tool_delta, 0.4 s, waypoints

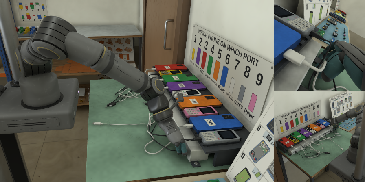R 149 488 528, 37 93 6, 16 0 -99, 4, tips 11 27 90, 15 49 91, 5 38 53. Base. Camera 502, 1 46 89, 100 -1 0

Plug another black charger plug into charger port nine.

R498500498500500499496t504513494i502487493m500500501 B500500500
